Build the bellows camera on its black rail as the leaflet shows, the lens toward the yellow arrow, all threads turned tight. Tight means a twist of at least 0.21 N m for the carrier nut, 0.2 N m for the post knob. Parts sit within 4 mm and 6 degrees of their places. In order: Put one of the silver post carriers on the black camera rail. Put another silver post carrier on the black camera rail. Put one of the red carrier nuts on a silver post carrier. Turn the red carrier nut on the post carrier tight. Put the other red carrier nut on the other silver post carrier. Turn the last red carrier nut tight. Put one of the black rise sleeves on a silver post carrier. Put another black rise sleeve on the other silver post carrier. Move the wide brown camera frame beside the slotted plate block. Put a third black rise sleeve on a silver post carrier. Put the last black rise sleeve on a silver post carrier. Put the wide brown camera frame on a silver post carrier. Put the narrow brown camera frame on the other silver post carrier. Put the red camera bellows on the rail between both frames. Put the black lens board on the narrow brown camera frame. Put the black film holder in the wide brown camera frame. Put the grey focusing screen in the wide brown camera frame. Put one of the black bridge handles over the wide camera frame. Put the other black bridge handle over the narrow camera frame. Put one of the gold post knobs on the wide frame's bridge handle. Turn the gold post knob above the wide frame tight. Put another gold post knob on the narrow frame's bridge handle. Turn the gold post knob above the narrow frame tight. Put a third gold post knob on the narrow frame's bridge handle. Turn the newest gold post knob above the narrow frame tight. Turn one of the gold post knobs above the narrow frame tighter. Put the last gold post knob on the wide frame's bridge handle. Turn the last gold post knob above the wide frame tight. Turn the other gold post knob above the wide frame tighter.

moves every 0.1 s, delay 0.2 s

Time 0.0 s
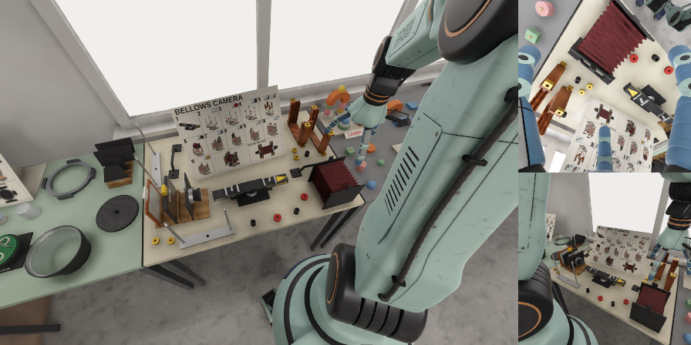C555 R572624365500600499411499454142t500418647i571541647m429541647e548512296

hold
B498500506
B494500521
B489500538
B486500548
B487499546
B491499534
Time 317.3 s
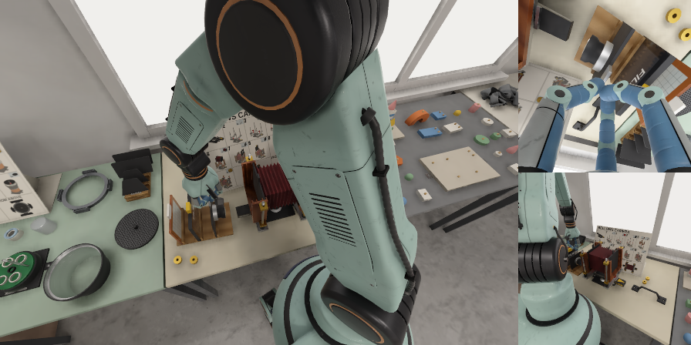C555 R461645329500600500402500480000t500491647i501502638m493509643e511517292

R510483502i502499503m503497501
Ri498497501
Ri497497500m504497500
R499503500500500500500t500490500i506502500m496502500
R496510499t500486499i511505499m491505499
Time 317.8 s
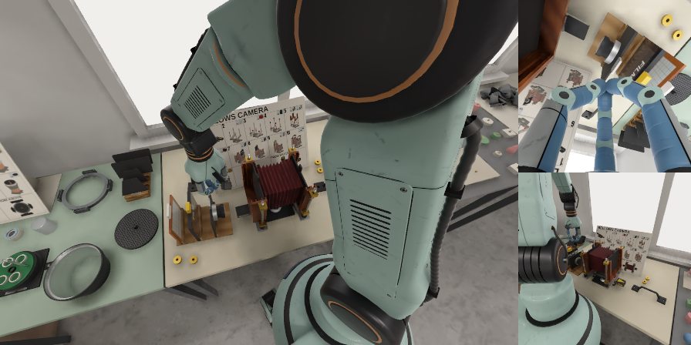C555 R466633330500600500402500480001t500494647i507505647m491505647e518513288

R491519498
R486527498
R485530498
R489524498
R494515498
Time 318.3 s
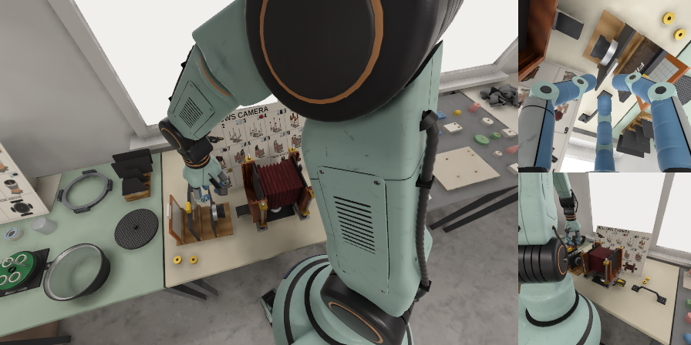C555 R462642329500600500402500480024t500480646i517510646m483510646e510518293

R498507499500500500500
hold
hold
R499504499
R499510499
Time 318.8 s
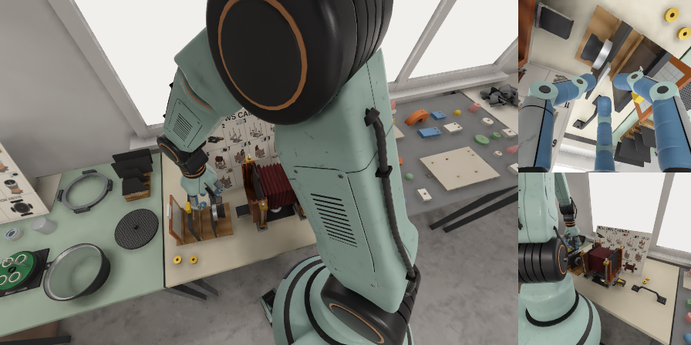C555 R459648328500600500402500480025t500480646i518510646m482510646e506520295

R499514499
R500515500
R500513500
R500508500
R500504500
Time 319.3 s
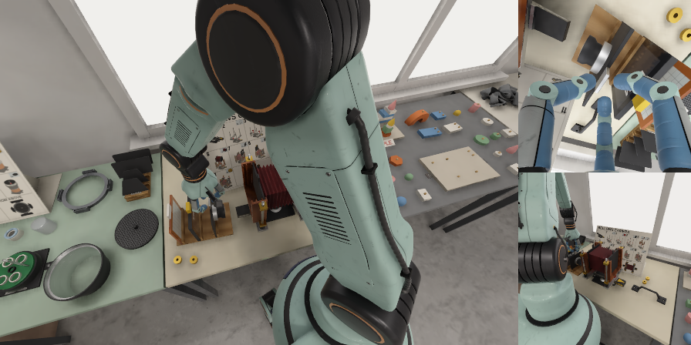C555 R459654328500600500402500480025t500480646i518510646m482510646e504522297

hold
hold
hold
Rt500505500i497498500m504498500
hold
Rt500505500i497498500m504498500
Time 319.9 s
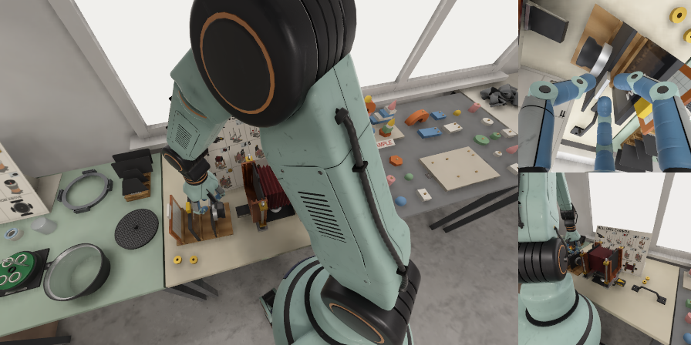C555 R459656328500600500402500480024t500480646i518510646m482510646e502523298

Rt500505500i496498500m504498500
Rt500505500m504498500
Rt500505500i496498500m504498500
Rt500499500i496498500m504497500
Rt500499500i501500500m505497500
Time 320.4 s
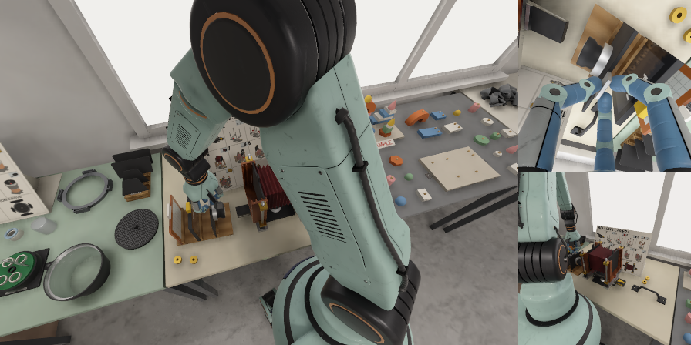C555 R459656328500600500402500480011t500488647i513508646m488507647e502523298

Ri501500500m505496499
Rm505496499
Rt500505498i496497498m504497497
Rt500511495i488493494m511493493
Rt500516491i483490489m516489487
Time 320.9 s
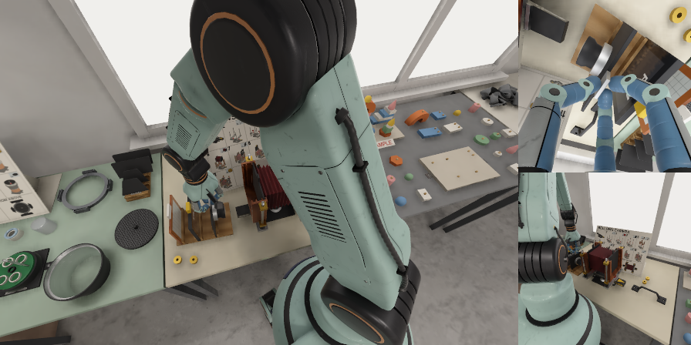C555 R459656328500600500402500480007t500487647i511507646m494505647e502523298

Rt500516491i485491490m516488487
Ri485491490
Rm515489488
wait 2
R500489500
R502478500
R505466500
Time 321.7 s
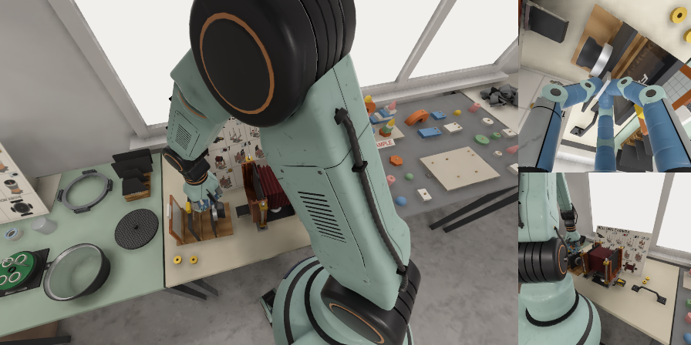C555 R459656328500600500402500480001t500489646i507505644m496504645e502523298

R509458502
R516455504m516489488
R523455505
R526454506500499500500
R526454506
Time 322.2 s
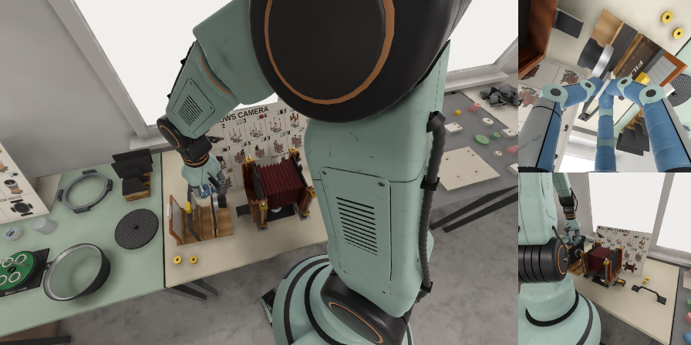C555 R464635329500600500402500480001t500489646i507505644m496505645e514515290

R526453507
R526454507500499499500
R526454507
R527455507
R531458508500499499500
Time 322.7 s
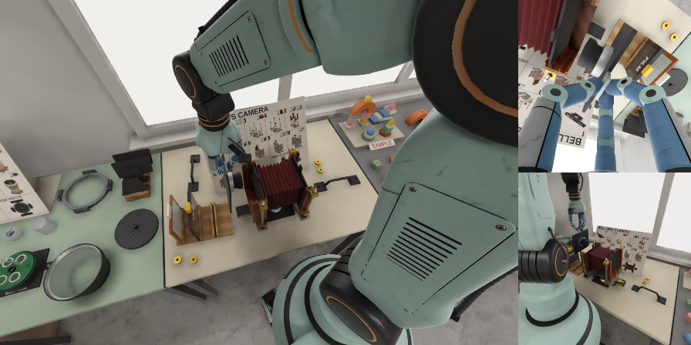C555 R478610333499600500402499478001t500489646i507505644m496505645e532508278

R537463509
R543474511500499499500
R548484513
R550493514500499499500
R551498514500499499500
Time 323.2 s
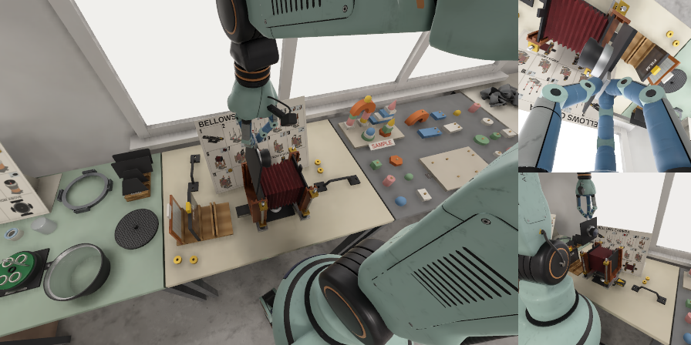C555 R501590339498600500403499476001t500489646i507505644m496505645e543506264

R552500514500498499500
R551500513
R545503512
R538506510501499499500
R527507508
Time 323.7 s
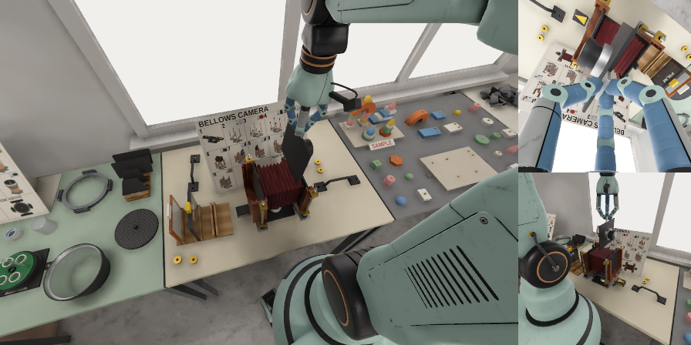C555 R526590345498600500403498474001t500489646i507505644m496505645e542506261

R517506505
R508504503
R503501501500500499500
hold
hold
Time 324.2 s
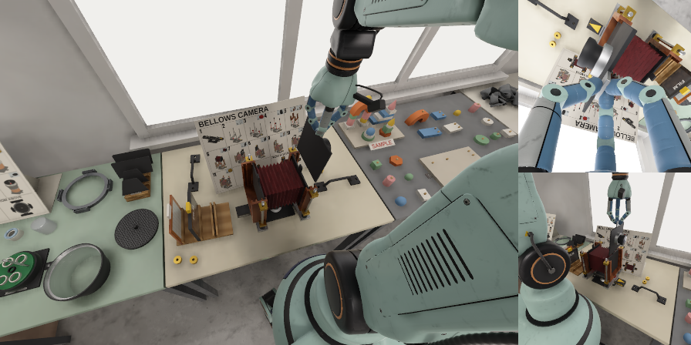C555 R536593348498600500404498473001t500489646i507505644m496505645e540506263

R500502501500500499500
R500505501499501499500
R501508502499501499500
R501509502499501499500
R500508501
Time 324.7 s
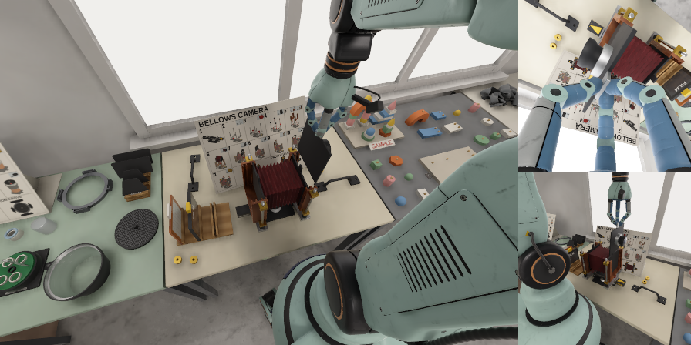C555 R537595348499600499403499474001t500489646i507505644m496505645e540506264

R500506501
R500504500
R500502500
hold
hold
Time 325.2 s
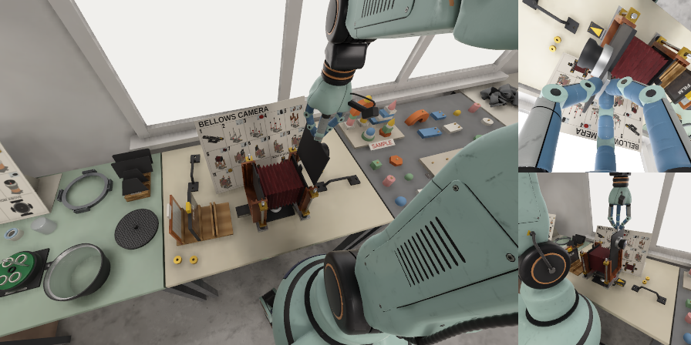C555 R537599349500600499403500475001t500489646i507505644m496505645e540506267

R500500500
R500501499
R501503499501501500500
R501504500
R500504500
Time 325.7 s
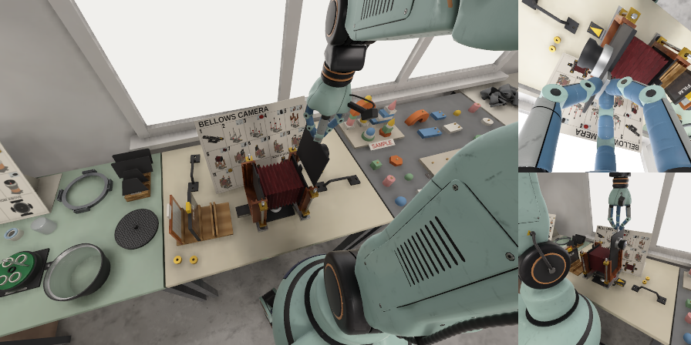C555 R537600348500600499403500475001t500489646i507505644m496505645e540506267

R500504500
R500504500
R500504500
R500504499
hold
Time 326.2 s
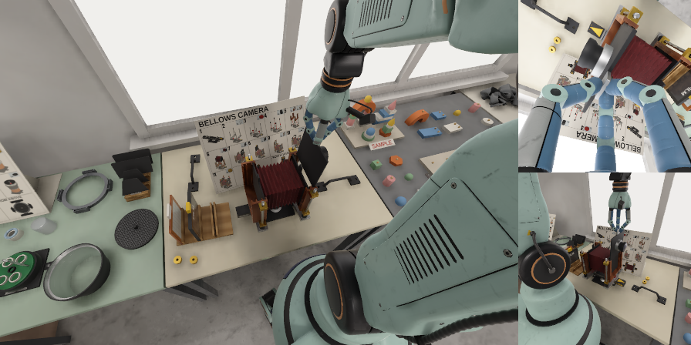C555 R537603349500600500403500476001t500489646i507505644m496505645e540506268

R500500500
hold
hold
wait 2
R495504499501500497500
R492510498501500494500
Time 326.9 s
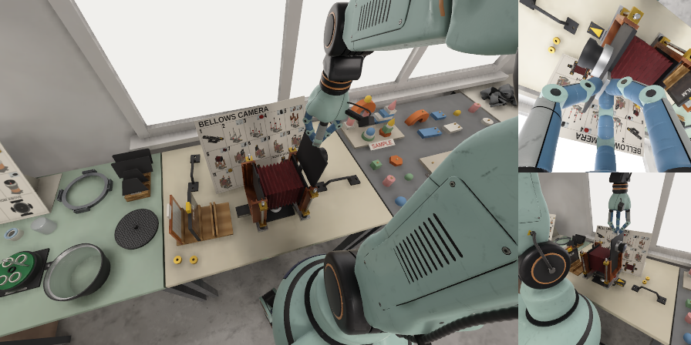C555 R537604348500600500403500476001t500489646i507505644m496505645e540506268

R492514498501500494500
R495518499501500496500
R498529499
R500540499
R500538500
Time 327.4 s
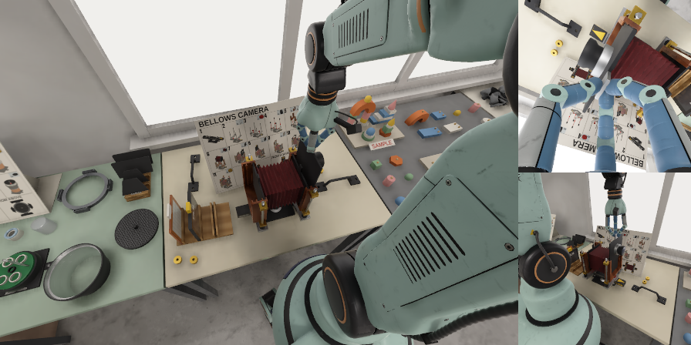C555 R534612348508600501403508476001t500489646i507505644m496505645e540506273

R500530500
R500520500
R500512499
R500504500
R500500500
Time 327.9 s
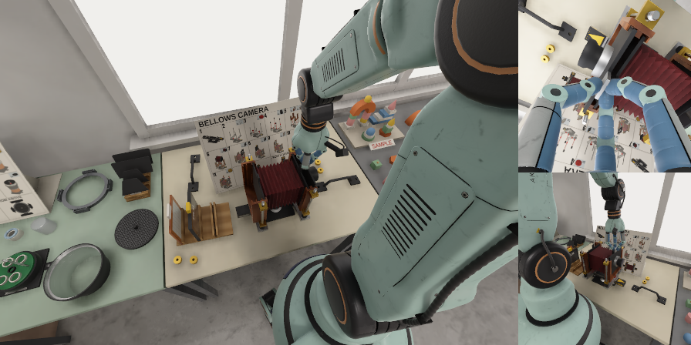C555 R534628348508600501403508476001t500489646i507505644m496505645e538508282

hold
hold
R500500500t500508496i492495495m508494494
Rt500501500i499500500m501500500
R500499500t500498500i502501500m498501500
Rt500496500i504502500m497502500
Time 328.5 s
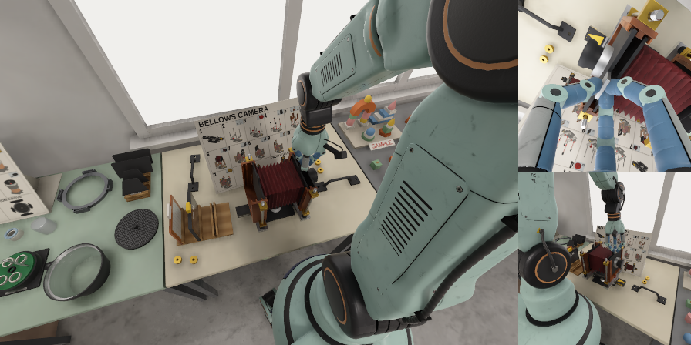C555 R534630348508600501403508476002t500489646i507505644m496505645e538508283

Rt500494499i505503500m491505500
Rt500495500i505503501m491504501
Rt500498500i504502502m491503502
Ri504502502m495501501
Rm498500500
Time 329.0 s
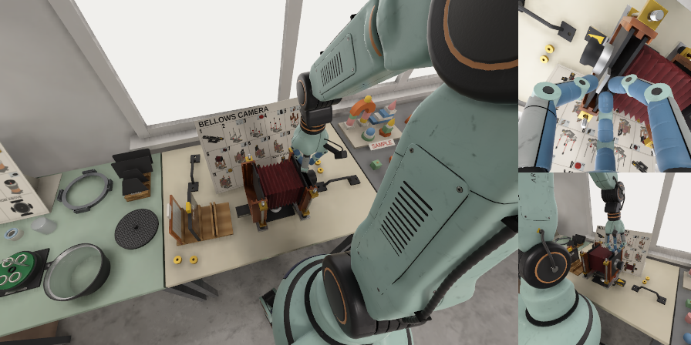C555 R534629348508600501403508476015t500482647i512507645m489508646e538508282

Ri503502501
R500499500i501501500
hold
hold
hold
R500494500t500493500i505503500m494503500
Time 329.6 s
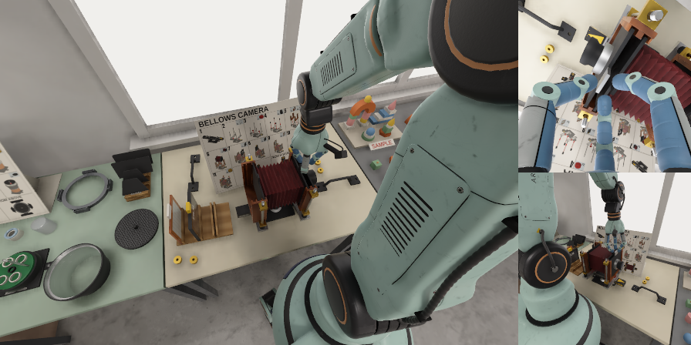C555 R534629348508600501403508476021t500482647i516510647m484509646e538508282

R499488499
R498489499
R495493499i502501500
R486494497
R476495494500500501500
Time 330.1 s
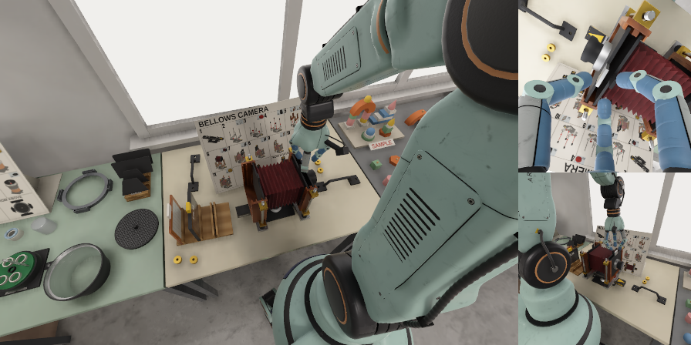C555 R533625348508600501403508476033t500475647i521512647m479512646e538507280

R460496490
R447498487499501502500
R442500486
R441501486499501502500
R441502486500501503500
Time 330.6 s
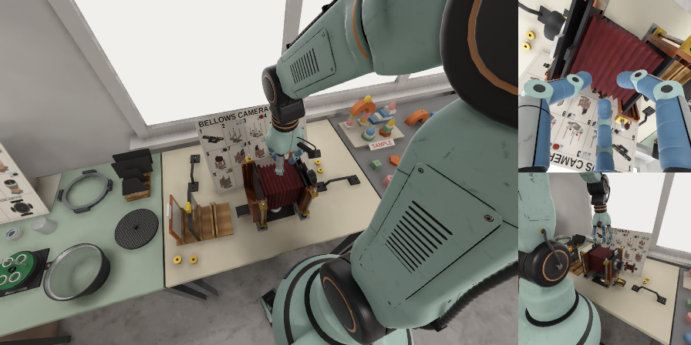C555 R513623343507600501403507476034t500475647i521512647m478512646e537507278

R441506486499501503500
R443514486499501503500
R445522487
R446526487499500503500
R447528487499500503500
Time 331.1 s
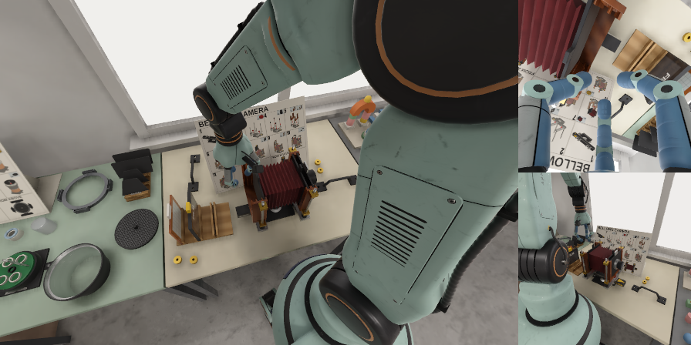C555 R482628335505600501403505478034t500475647i521512647m478512646e528509284

R447528488500501503500
R447527488500501503500
R454524489
R462521491
R472515493500500502500
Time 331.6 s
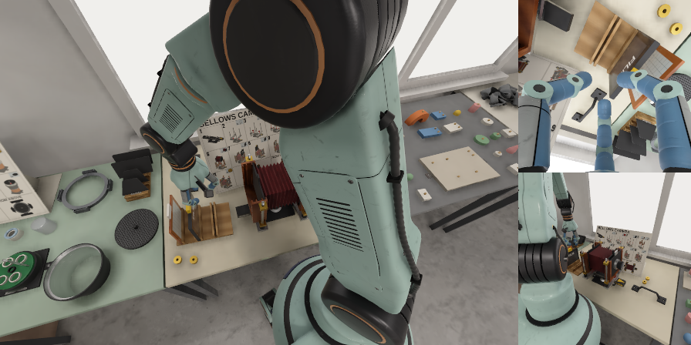C555 R451643327502600500402502479034t500475647i521512647m478512646e504520293

R481510495
R491505498
R497502500
hold
hold
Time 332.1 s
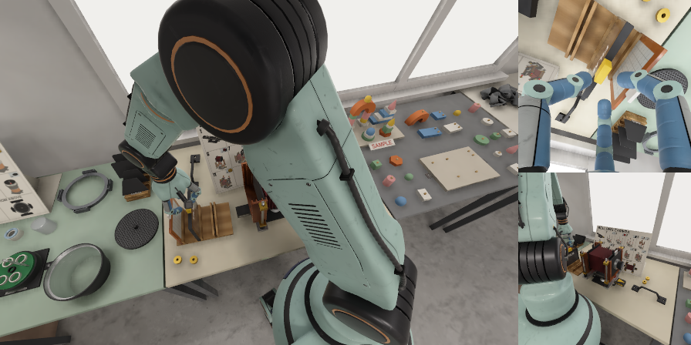C555 R442648325501600500402501479034t500475647i521512647m478512646e497525294

R501505499
R502510498
R501514499
R500515500
R500512500
R500508500500501501500
